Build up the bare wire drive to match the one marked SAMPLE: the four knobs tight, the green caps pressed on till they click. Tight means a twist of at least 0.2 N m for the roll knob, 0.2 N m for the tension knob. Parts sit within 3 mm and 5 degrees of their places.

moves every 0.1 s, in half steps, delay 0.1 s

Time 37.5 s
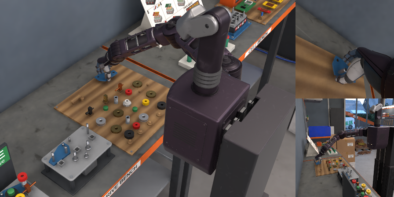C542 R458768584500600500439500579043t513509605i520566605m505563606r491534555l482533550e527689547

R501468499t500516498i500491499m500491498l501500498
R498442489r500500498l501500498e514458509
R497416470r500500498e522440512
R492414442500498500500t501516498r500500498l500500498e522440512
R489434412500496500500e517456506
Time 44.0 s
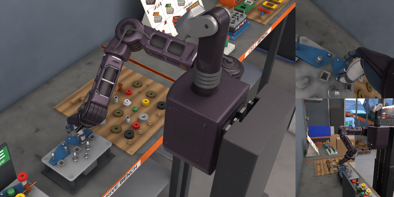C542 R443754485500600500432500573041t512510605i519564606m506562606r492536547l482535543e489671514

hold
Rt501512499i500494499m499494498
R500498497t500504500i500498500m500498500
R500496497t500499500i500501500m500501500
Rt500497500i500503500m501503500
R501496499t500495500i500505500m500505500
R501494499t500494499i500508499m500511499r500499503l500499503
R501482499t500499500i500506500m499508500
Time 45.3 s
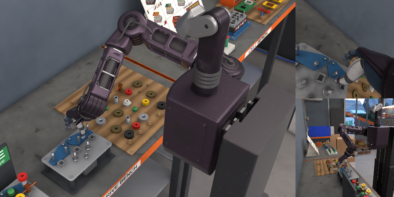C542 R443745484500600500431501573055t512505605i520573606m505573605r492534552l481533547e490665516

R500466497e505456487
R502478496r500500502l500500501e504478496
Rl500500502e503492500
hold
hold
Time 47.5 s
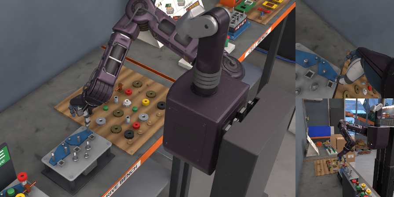C542 R447739491501600500425501566036t513506604i513573605m505536563r492534555l482533550e497656521

R531506542501460501500r500500501
R530506541500462500500m500500501l500500501
R530504541500462500500e571514559
R530506541500460500500e577526560
R531506542500460500500e581528556
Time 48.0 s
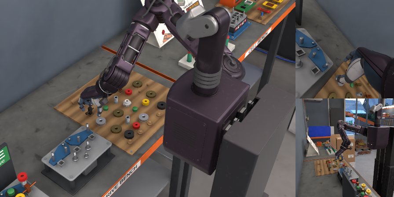C542 R455740502500600500407500537031t513509604i513570605m505537563r492534556l482533550e512658537

R531506542500460500500e582524547
R530506541500460500500e575518537
R528506539500460500500e570512528
R528506542500460500500e563504521
R531506542500460500500e557496515
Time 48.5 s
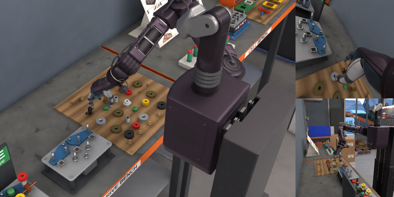C542 R462742513500600500400500504032t513509604i513570605m505537563r492534556l482533550e531663547

R531506542500460500500e541480506
R530508538500460500500e517462495
R525506536500464500500e506462492
R519506532503468500500e513486499
R516508529503472500500e525520509
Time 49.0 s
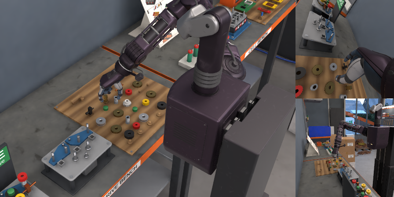C542 R470744523500600499404500471032t513509604i513570605m505537563r492534556l482533550e540658549

R516514523500468500500e543558520
R518518522500464500500
R518526522500460500500
R515530519500458500500
R511536512500460500500
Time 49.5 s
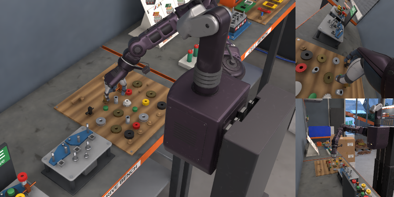C542 R474748530500600500416500446032t513509604i513570605m505537563r492534556l482533550e548670552

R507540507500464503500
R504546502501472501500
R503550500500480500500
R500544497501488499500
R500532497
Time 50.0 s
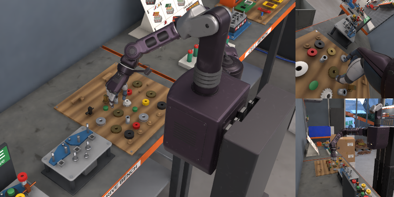C542 R475758532500600500434500425032t513509604i513570605m505537563r492534556l482533550e547683552

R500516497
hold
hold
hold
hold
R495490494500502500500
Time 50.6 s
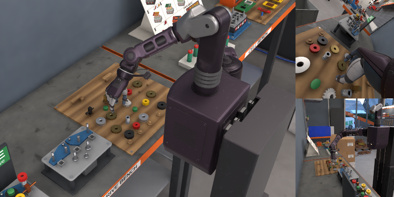C542 R475763532500600500435500424032t513509604i513570605m505537563r492534556l482533550e545685552

R490484493500506500500e496486501
R489484491500516500500e499480501
R493492493500528500500e501480501
R495498494500536500500
R496502496501538501500
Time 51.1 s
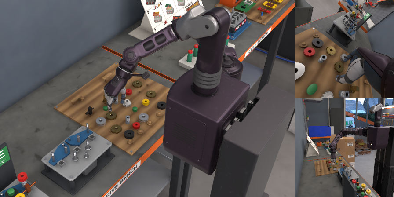C542 R474760531500600500428500431032t513509604i513570605m505537563r492534556l482533550e545682552

R495502494500538500500e500482500
R493500493500536500500e493478498
R493502493500534500500e480470496
R493500493501534501500e476462495
R495500491500530500500e486484497
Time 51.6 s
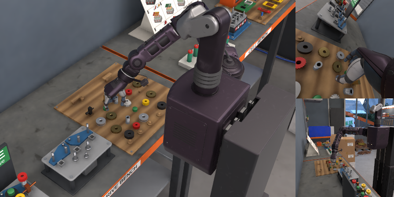C542 R472761530500600500410500456032t513509604i513570605m505537563r492534556l482533550e543676552

R495500491497530500500e514520503
R495502494500526500500
R494504497500524500500
R492504494501516501500
R489504491
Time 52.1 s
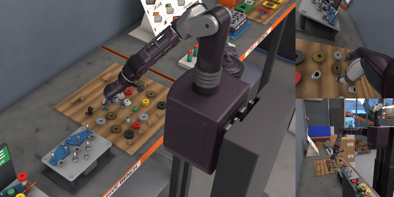C542 R471762529500600500402500478032t513509604i513570605m505537563r492534556l482533550e545679552

R489504491
hold
hold
hold
hold
hold
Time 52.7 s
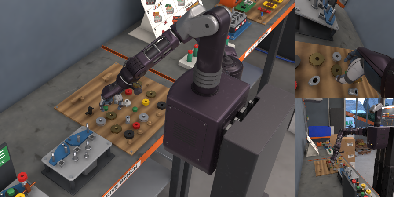C542 R469763528499600500402500481032t513509604i513570605m505537563r492534556l482533550e544682552

R500500497
R500504497
R500508497
R500512497
R500512497
R500512497
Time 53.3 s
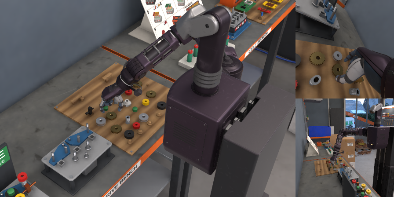C542 R469765528500600500402500481032t513509604i513570605m505537563r492534556l482533550e544683552

R500512497
R500512497
R500512497
R501510499
R501510499
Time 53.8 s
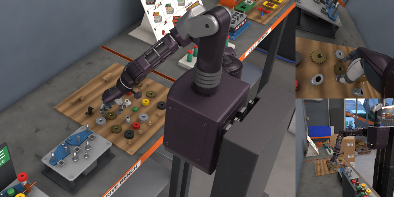C542 R469768528500600500402500481032t513509604i513570605m505537563r492534556l482533550e544686551

R500512497
R500512497
R500512497
hold
hold
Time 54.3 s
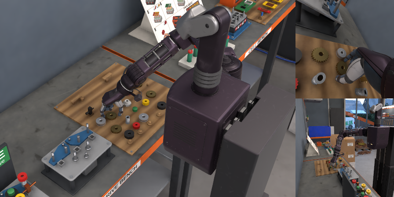C542 R469770528499600500402499481032t513509604i513570605m505537563r492534556l482533550e543688551

R500500497
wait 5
Rt500506500i500495500
hold
Ri500495500
R500500500t500505500i500495500
Ri500495500
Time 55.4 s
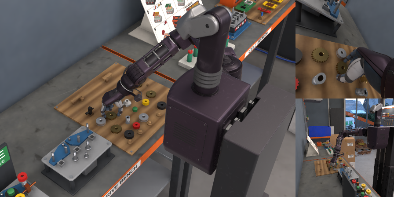C542 R469770528500600500402500481025t512513604i513565605m505537563r492534556l482533550e543688551

Rt500504500i500495500
Rt500501500i500498500
Rt501506499i501494499m500500499r500500498l500500499
Rt501511498i501489498m500500497l501500498
Rt500512498i501488498r500500497
R500490497t500513498i501488498m500500497l501500498
R500472497m500500497r500500498l500500498
R497444494i501488498r500500498l500500498
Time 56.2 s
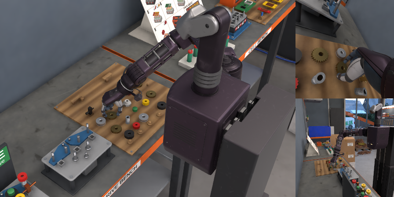C542 R469769528500600500402500481021t512516604i513562605m505537559r492534553l483533548e543688551

R495414488500496500500t501512498m500500497r500500498l500500498
R486402470500486500500
R472408447500474500500m500500498r499500498l500500498e478442496
R462426423499466499500m500500498r499500498
R453440410499464499500
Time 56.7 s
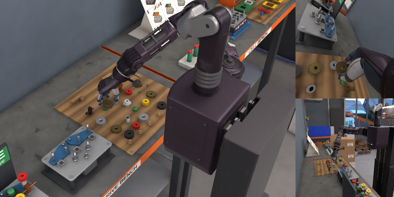C542 R466750522499600500404499471021t512516604i512562605m505537555r492534550l482533545e543675552

R450452405500464500500m500501498r500501498l500501499
R447462402500464500500
R447474399500464500500
R446484397500466500500e414494460
R446492395500466500500e410506453
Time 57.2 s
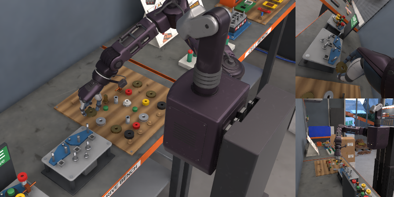C542 R453740499500600500418500443021t512516604i512562605m505538553r492535548l482534544e525669546

R445496396500466500500e414514448
R447498399499468501500e420526446
R453500408499470501500e433526448
R459506421500476503500
R468516439501484501500
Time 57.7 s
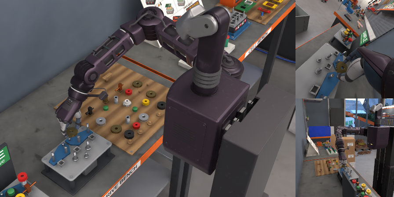C542 R440740475500600500436500423021t512516604i512562605m505538553r492535548l482534544e504673533

R482524460
R492522480
R498516491499500501500
R500506497
hold
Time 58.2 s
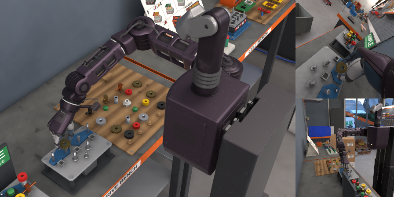C542 R436745468500600500441500420021t512516604i512562605m505538553r492535548l482534544e497678527

hold
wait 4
R500502497
R500506497
R503510497
R503512497
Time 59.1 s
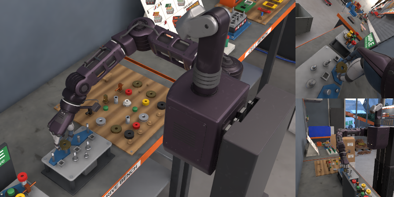C542 R436746468500600500440500420021t512516604i512562605m505538553r492535548l482534544e497679527

R503512497
R502510496
R502510496
R500512497
R501512499
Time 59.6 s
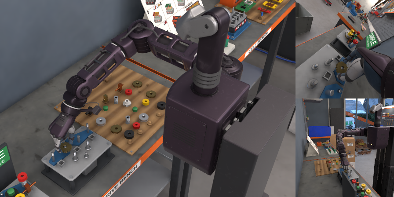C542 R436748468500600500440500420021t512516604i512562605m505538553r492535548l482534544e497680526

R501512499
R501512499
R500512497
R500512497
R500512497
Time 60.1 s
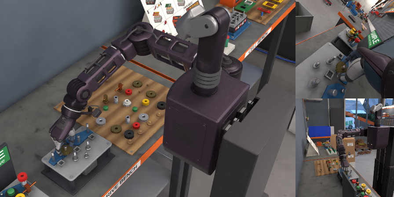C542 R436752468500600500441500420021t512516604i512562605m505538553r492535548l482534544e497683526

R501510499
R501506499
hold
R500498497
hold
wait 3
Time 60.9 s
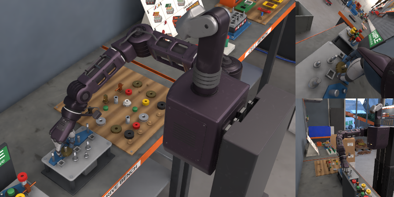C542 R436753468500600500440500420021t512516604i512562605m505538553r492535548l482534544e497684526

hold
Rt500506499i501493499
R501498499t499500500i500499500
R501496499t500498500i500502500
R501492499t500496500i500504500
R502478496t500493500i500508500m500499502r500500502l500500501
R503460500t500495500i500506500m500499506r500499503l500500503
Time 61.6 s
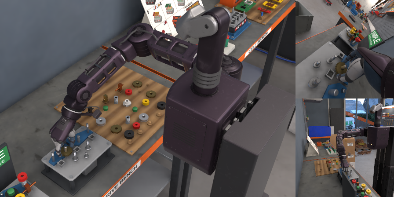C542 R436752468500600500441500420026t512512604i512566606m505538553r492535548l482534544e497684526

R515436516500502500500m500499506l500499502
R530426535500504500500t501499500m500500505r500499505l501498503
R550446560500508500500m500500504r500500504l501499503e559456555
R565478582500510500500l501499502e578468564
R571502592501512499500i500499500m500500502l500500501
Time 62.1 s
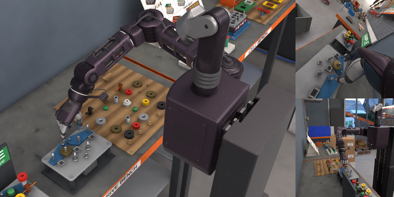C542 R443739477499600500437499422033t513508604i512571606m505536561r492533554l482532548e504675533

R573508593501512499500r500500501l500500501
R571510592500512497500r500500501
R573510591499512499500e600506546
R573510591500512500500l500500501
R571508592501512499500
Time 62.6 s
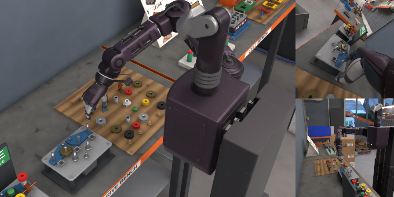C542 R461741500499600499430499429032t513508604i512570606m505536562r492534555l482532549e527674547

R571510592501512499500
R571508592501512499500
R571508592501512499500
R571508592501512499500
R571510592501512499500e589508496
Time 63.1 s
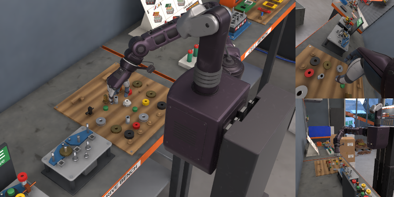C542 R479743523499600500423499437032t513508604i512570606m505536562r492534555l482532550e554677553

R570510591500512500500e582506492
R570508591499512499500
R571508592500512497500
R571512592501512499500
R567518590501512499500
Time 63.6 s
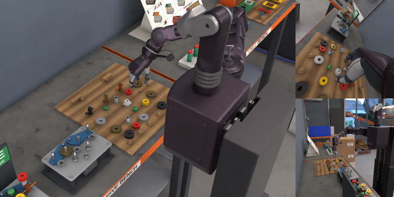C542 R496745546500600500417500445032t513508604i512570606m505536562r492534555l482532550e574679550

R555540574501512499500
R540560553501510499500
R521568529
R508562512500504500500
R501544501
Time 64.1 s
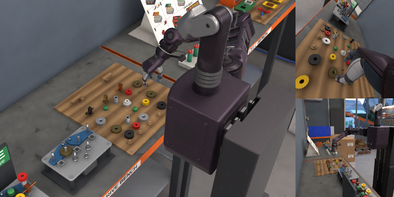C542 R507757561500600500413500451032t513508604i512570606m505536562r492534555l482532550e580683549

R500528497
R500512497
hold
hold
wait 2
R499510499e490498504
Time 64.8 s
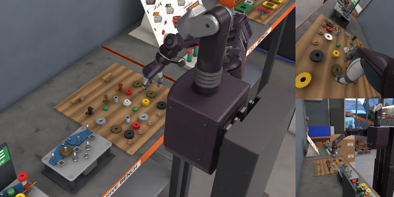C542 R507763561500600500412500452032t513508604i512570606m505536562r492534555l482532550e578686549

R497522497
R497532497501500499500
R500532497
R500526497
R500518497
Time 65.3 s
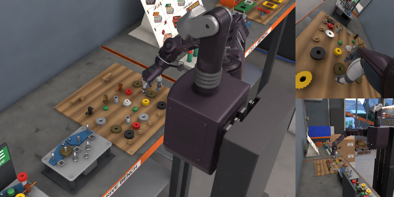C542 R507768561500600500412500452032t513508604i512570606m505536562r492534555l482532550e575687550

hold
hold
hold
Rt500505500i501495500
hold
Rt500505500
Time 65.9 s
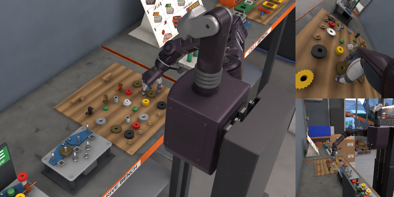C542 R507770561500600500412500452031t513509604i512569605m505536562r492534555l482532550e574688550

Rt500504500i500495500
R501502499t500504500i500495500
Rt500504500i500495500
Rt500504500i500494500
Rt500504500
Rt500499500i501494500
Rt500503499i501495499
Rt500508498i501491498m500500498r500500498l500501499
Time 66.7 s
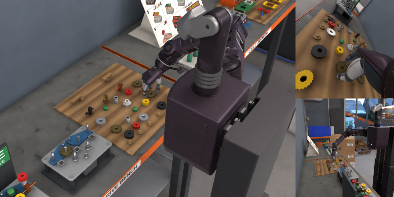C542 R507770561500600500412500452023t513515605i512565606m505536562r492534555l482532550e574688550

Rt501513497i502487497m500500497l501500498
R501498499t501512498r500500497l501500498
R501482499m500500497l501500498
R499458496r500500498l501500498
R488428484500498500500m500500497r500500498l500500498
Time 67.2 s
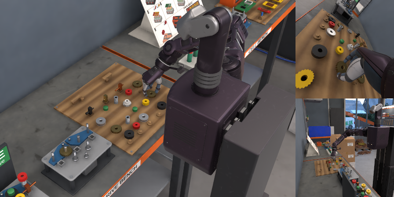C542 R507769561500600500412500452021t513517604i513563605m505537559r492534552l483533548e575688550

R474410466500496500500
R456422440500492500500m500500497r500500498l500500498
R439446420500488500500e476476509
R430466407500486500500m500500498r500500498l500501498
R427472404500486500500
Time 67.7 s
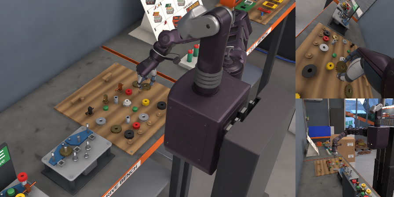C542 R500753551500600500415500448021t513517604i513563605m505537555r492533550l482533545e576681550

R426474402500486500500
R427474404500486500500t502511498m500501499r500501499l500501499
R427476404499486501500
R429476402499486501500
R429474402500486500500e404472496
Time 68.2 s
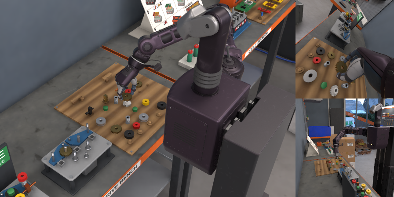C542 R482747528500600501421501438021t514516604i513563605m505537553r492534548l482534543e559678553

R429474402500486500500i500488498r499501499l500501500e397468489
R429476402500488500500e396472482
R429480402499488501500e396482473
R429484402499486501500
R429490402499486501500
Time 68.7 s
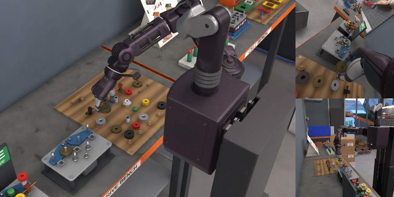C542 R464741505500600500429501430021t514516604i512563605m505538553r491535547l482535543e534672549

R431494408500488500500
R437498414501490501500
R449510430e430508456
R465520448499496501500t499512498r500501500e448508464
R481524471499498501500e468514478
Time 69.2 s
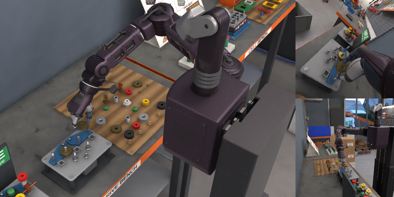C542 R448741484501600501436501423021t514516604i512563605m505538553r491535547l482535543e511673539

R493520487
R499512496
hold
hold
hold
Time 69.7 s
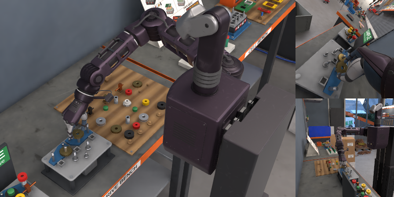C542 R445745480500600500437500423021t513516604i512563605m505538553r491536547l482535543e507675536

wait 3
R500500497
R500506497
R501510499
R501512499
R503512497
R502512496
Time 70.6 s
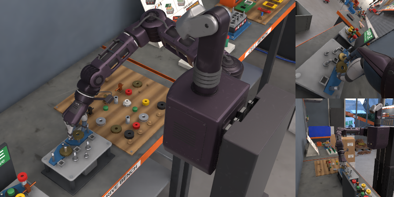C542 R445747481500600500437500423021t513516604i512563605m505538553r491536547l482535543e507676536

R502512496
R500512497
R500510497
R500510497
R500512497
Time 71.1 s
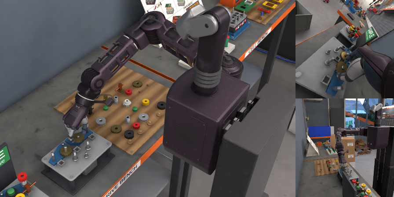C542 R445750480500600500437500423021t513516604i512563605m505538553r491536547l482535543e507678536

R500512497
R500512497
R501512499
R501510499
hold
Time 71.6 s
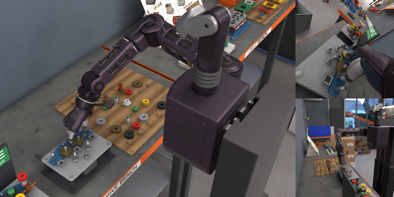C542 R445753480500600500437500423021t513516604i512563605m505538553r491536547l482535543e506680535

R500498497
hold
hold
hold
hold
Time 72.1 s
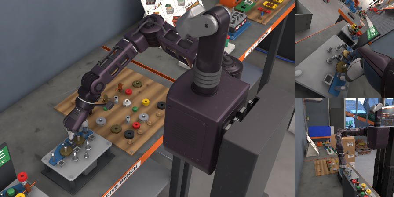C542 R445753480500600500437500423021t513516604i512563605m505538553r491536547l482535543e506681535

hold
Rt500509499i502491499
Rt500504500i501496500
R500496497t500499500i500501500
R500492497t500497500i499503500
R500478497t500495500i499505500
R503460500t500493500i500506500m500499504r500500502l500500502
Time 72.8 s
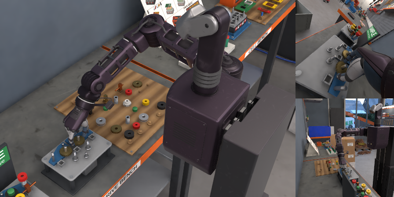C542 R445753480500600500437500423024t512514605i512565605m505538553r491536547l482535543e506680535

R511436517500504500500t500495500i500504500m500500505r500499503l500498504
R521426540500506500500i501501500m500500505r500498506l500499503
R537448569500512500500i501500500m500500505l501498504e566464542
R547482590501516499500m500499504r500501503e576482544
R550506601501518499500r500500502e589498546
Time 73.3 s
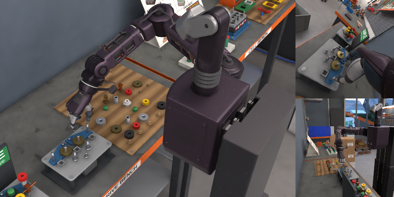C542 R449740488500600500433500425032t512509605i512570605m505537559r491534553l482534547e515672541

R552512604500518500500m500500502l500500502e593512542
R551514603500518500500e592512535
R551514603501518499500r500500501
R551512603501518499500
R551512603500518500500
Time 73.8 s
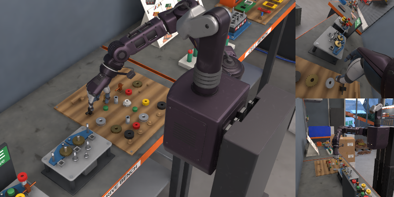C542 R462742514500600500423500437032t512508605i513570605m505537562r491534555l482533550e536674550

R552512604500518500500e577514510
R552514604501518499500
R551512603501518499500
R551514603501518499500
R550512604500518500500
